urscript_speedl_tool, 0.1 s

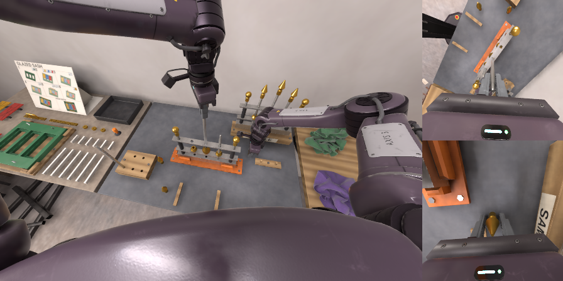R 224 708 387, 0 100 0, 19 0 98, 31. L -26 350 344, 0 100 0, -32 0 95, 11. Base. Camera 1581, 0 83 55, 100 0 0

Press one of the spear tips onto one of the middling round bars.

speedl(in_tool([0.000, 0.000, 0.000, 0.00, 0.00, 0.00]), a=5) # right
rq_move(255) # right
speedl(in_tool([0.000, -0.002, 0.071, 0.00, 0.00, 0.00]), a=5) # left
rq_move(255) # left
set_base([0.000, 0.000, 0.00])
